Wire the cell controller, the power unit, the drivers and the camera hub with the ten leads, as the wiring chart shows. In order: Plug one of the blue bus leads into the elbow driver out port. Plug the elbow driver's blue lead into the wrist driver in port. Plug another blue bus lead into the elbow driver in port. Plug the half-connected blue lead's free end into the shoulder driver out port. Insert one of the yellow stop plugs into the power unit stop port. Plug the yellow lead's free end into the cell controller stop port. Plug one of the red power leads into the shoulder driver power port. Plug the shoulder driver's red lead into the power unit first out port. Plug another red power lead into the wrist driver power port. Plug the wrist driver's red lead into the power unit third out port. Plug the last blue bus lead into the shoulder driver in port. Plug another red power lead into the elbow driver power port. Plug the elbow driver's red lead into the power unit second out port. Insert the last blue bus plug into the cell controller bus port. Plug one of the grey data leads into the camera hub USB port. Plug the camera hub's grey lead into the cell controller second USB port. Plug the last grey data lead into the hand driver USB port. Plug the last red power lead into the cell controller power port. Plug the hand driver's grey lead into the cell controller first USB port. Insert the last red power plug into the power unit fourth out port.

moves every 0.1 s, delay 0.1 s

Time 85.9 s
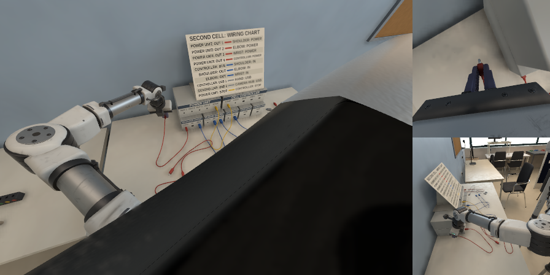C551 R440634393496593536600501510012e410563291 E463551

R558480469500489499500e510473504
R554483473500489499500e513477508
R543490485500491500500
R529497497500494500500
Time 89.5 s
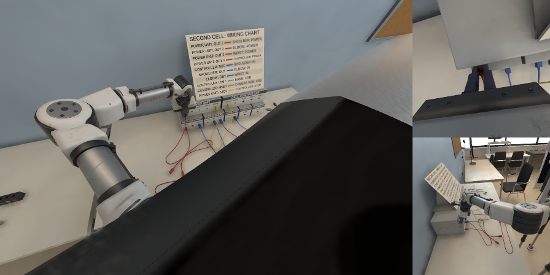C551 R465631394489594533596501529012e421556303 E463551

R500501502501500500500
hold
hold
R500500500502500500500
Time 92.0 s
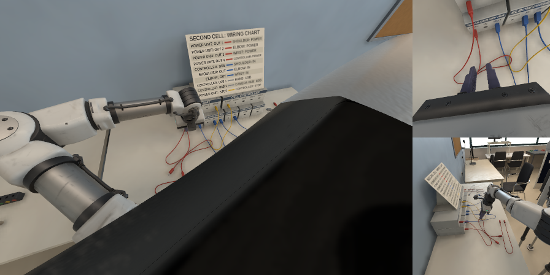C551 R476621357489593535596500529023e410552286 E463551

hold
hold
hold
B499498499
B499494496
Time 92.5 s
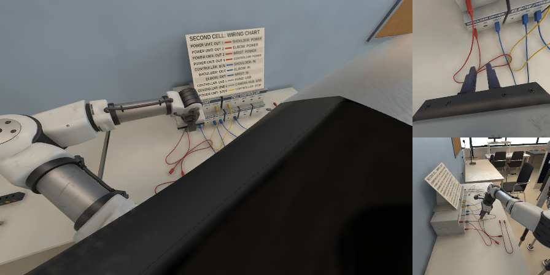C551 R477621357489593534596500529023e410553286 E463551

B498488493
B497483490
B496478487
B495474485
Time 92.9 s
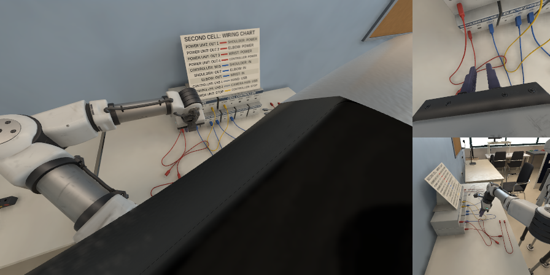C551 R477621357489593534596500529023e412553287 E463551

B495470482
R500500500 B494467480
B493464478
B492461477
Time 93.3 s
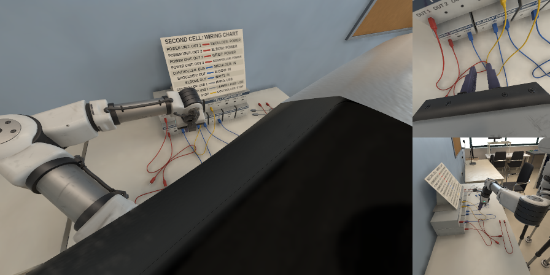C551 R477621357489593534596500529023e410553286 E463551

B492459475
B492457474
B491455473
B491455473
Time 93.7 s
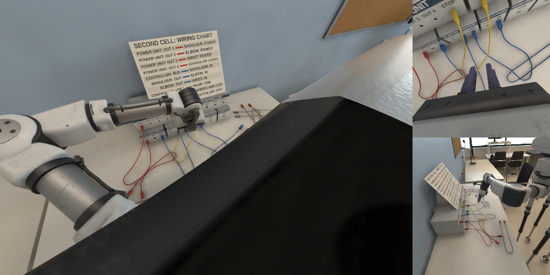C551 R476621357489593534596501529023e410553286 E463551

B491455473
B491455473
B491456473
B492458474
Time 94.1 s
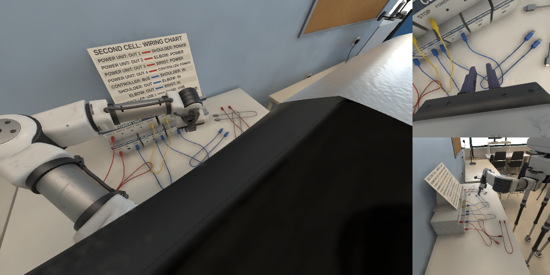C551 R476621357489593534596501529023e410553286 E463551

B492460476
B493462478
B493465479
B494469481
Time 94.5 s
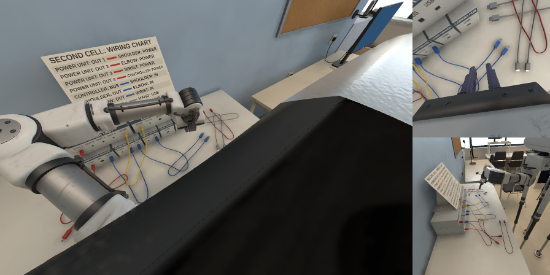C551 R476621357489593534596501529023e410553286 E463551

B495472483
B496477486
B497481489
B498486492
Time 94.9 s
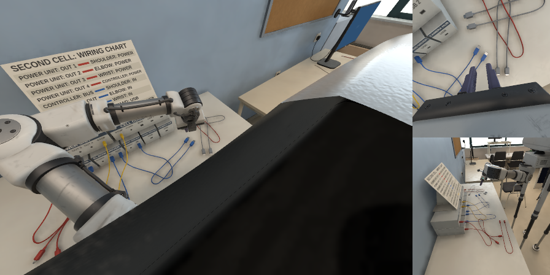C551 R476621357489593534596501529023e410553286 E463551

B498490494
hold
hold
hold
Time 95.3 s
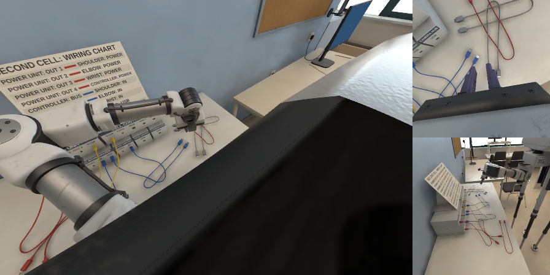C552 R476621356489593534596501529023e410553286 E463551

hold
hold
hold
hold
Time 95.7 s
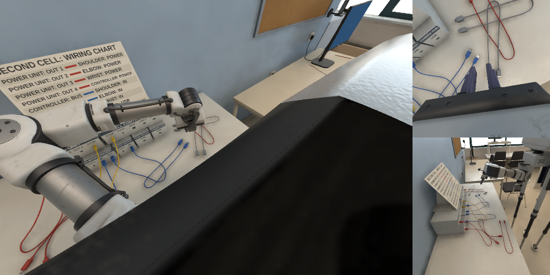C551 R476621357489593534596501529023e410553286 E463551

E501500
E514499
E541498
E576496
E606494
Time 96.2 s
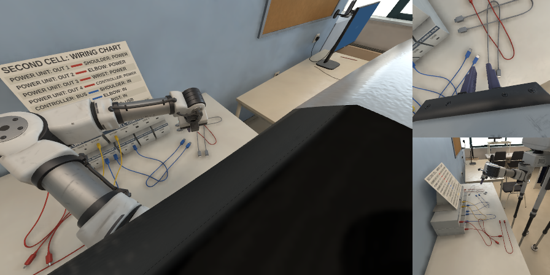C551 R483621357491593535597501524023e413553290 E466551

E623493
E621493
E600494
E565496
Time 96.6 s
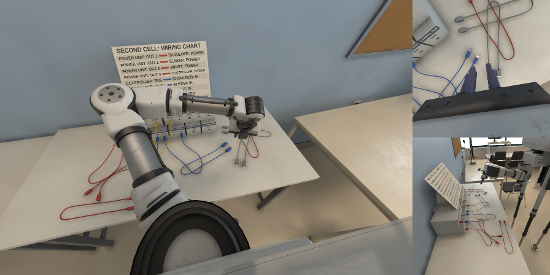C550 R541621350507593535598501479023e448553321 E492549

hold
hold
hold
hold
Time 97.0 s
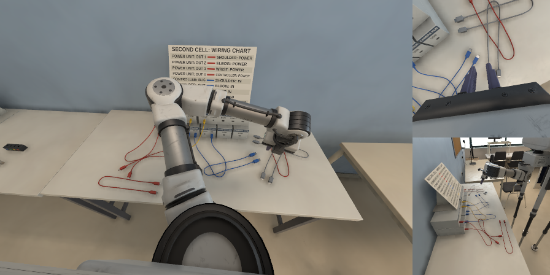C549 R567622337515593533590501457023e470554329 E505549

hold
hold
R493501498500496500503
R484502497500492500500
R469503497500485500500
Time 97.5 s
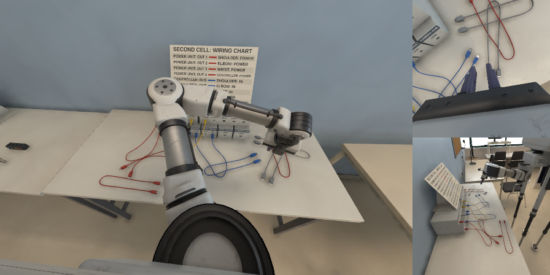C549 R565622336514593533592501460023e468553329 E505549

R455505498500479500500e470494486
R442506499500474500500e461494480
R434507500499472500500e455495474
R431508501499470500500e453499471
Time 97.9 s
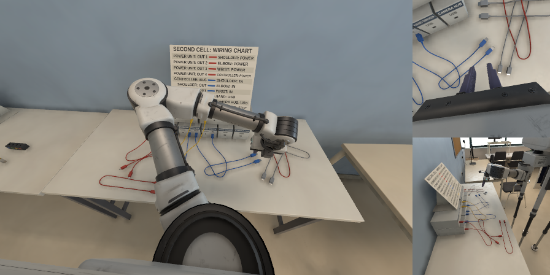C549 R549624335505593536599500485026e458552324 E505549

R430508501499470501500e454499467
R430508501499470501500e455500463
R429508501500470501500e457500459
R430508501500470500500e460501456
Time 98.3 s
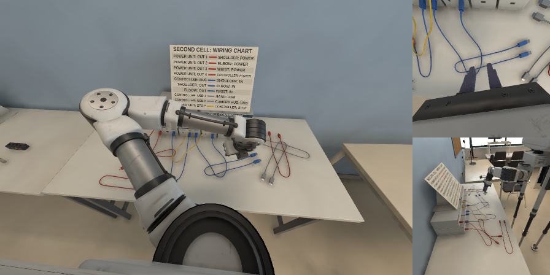C549 R520627335490594534596500528026e439552310 E505549

R430508501500470500500e464501454
R430508501500470500500e469501453
R430508501500470500500e473502453
R431508500500470500500e478502455
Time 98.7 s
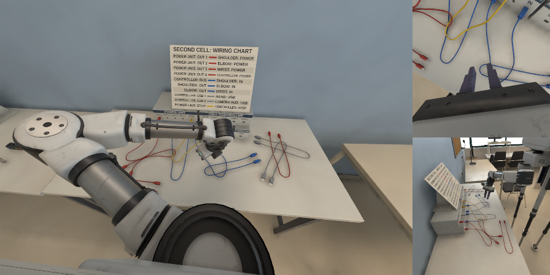C549 R491630335477594527576500566026e423552290 E505549

R430508500499470501500e481503458
R430507500499470501500e485504462
R431507501500470500500e488505465
R431508501500470500500e490505469
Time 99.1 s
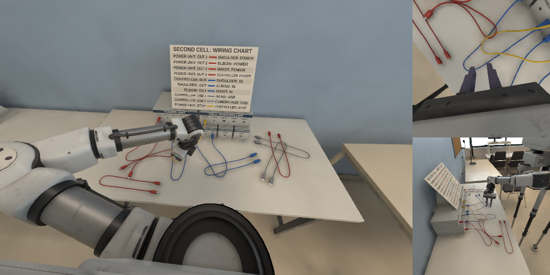C549 R463633335468594514541501591026e415554272 E505549

R431508500500470500500e493506475
R431508500500470500500e494506479
R431507500500470501500e495509485
R432507500500470501500e496509490
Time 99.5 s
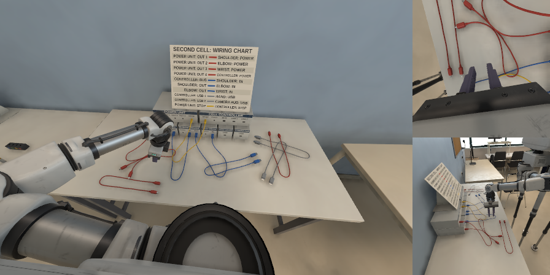C549 R430637335466594497493500600026e411558260 E505549

R432508500500471500500e497510495
R434508501501472500500e498511501
R438509501501473501500e498514504
R450512501500478501500e499514509
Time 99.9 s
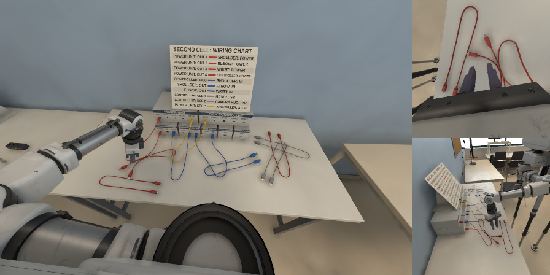C549 R403640335470594484453500588026e410563259 E505549

R463515501500484501500e500512510
R479515501500491501500e500510508
R491513501500496501500
R498508501
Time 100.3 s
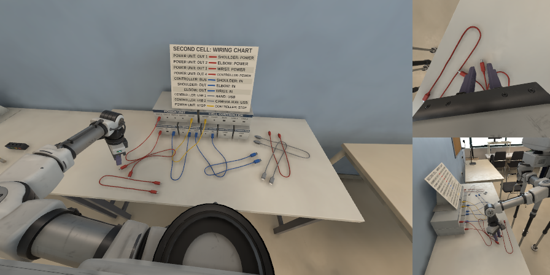C549 R389645335474594478436500577026e410566262 E505549

R500505501
hold
hold
hold
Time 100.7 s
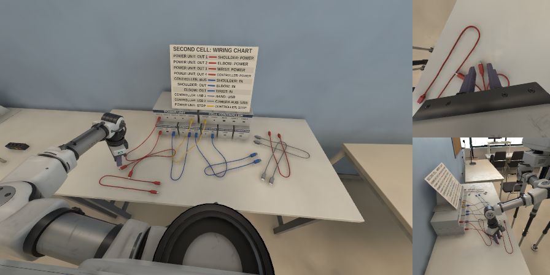C549 R389648335474594477435500576026e410568263 E505549

R501506500501501500500
R503513500501502499500
R504519499500503499500
R503521500
R502519500
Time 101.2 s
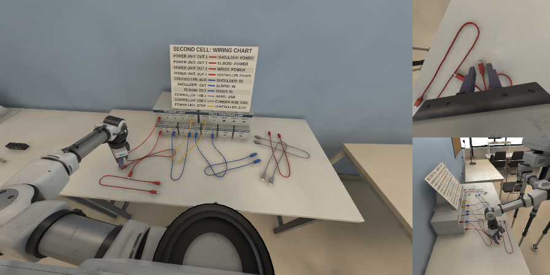C549 R390652335474594479437500578026e409570262 E505549

R501516500500501500500
R500510500
R500505500
hold
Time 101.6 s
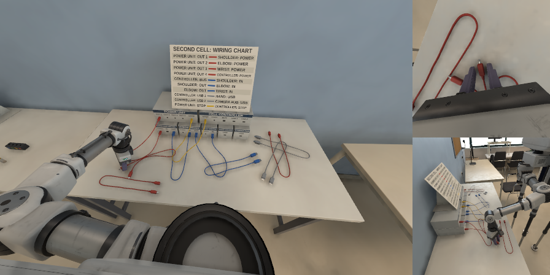C549 R390659335473594479438500579025e409574263 E505549

R500502500500500500474
hold
hold
hold
hold
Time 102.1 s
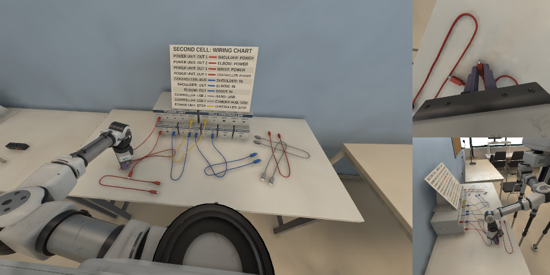C549 R390659335473594479438500579012e409574263 E505549

hold
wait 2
R500497500
R502490500e500492500
R505476503e501483500
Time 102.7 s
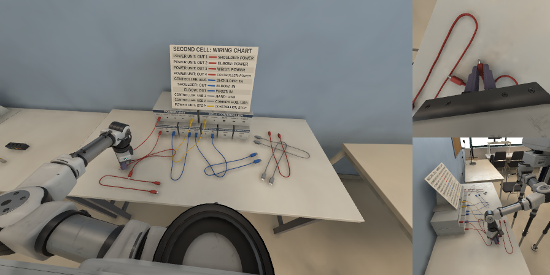C549 R390658335473594479439500579012e409574263 E505549

R510464505e502478500
R518454508500501500500e503476500
R525449509500503500500e504472501
R536458508500511500500e504475500
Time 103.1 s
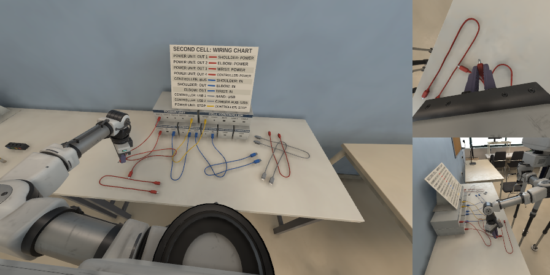C549 R397640338473594480440500580012e410563263 E505549

R546473506500520500500e504480499
R557490504499530500500e503486499
R565501502499536500500e502492501
R570508501500540500500e502497505
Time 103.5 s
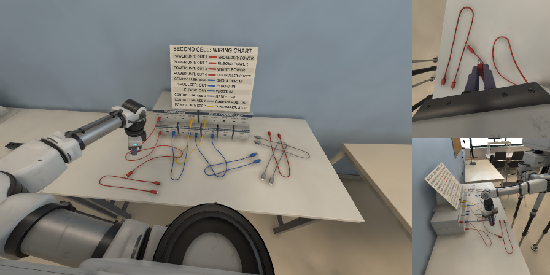C549 R416633340467594489469500595012e411557263 E505549

R571510502500542500500e502500509
R572511502500542500500e503502515
R572511501500542499500e504503518
R572511500500542499500e505504522
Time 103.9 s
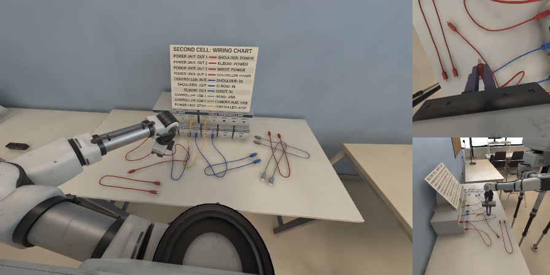C549 R445637341466593510527500596012e412557266 E505549

R572510501500543500500e507505528
R571510503500542500500e509507533
R567510506500542500500e513505535
R556508518500542500500
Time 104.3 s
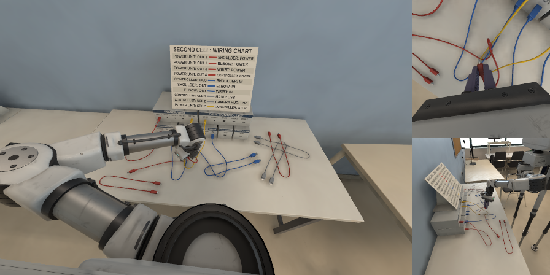C549 R478642342480593529582500557012e417559282 E505549

R543506532500542500500
R527505546500538499500e509505520
R514505554500533499500e509505518
R506508553501524500500e508509518
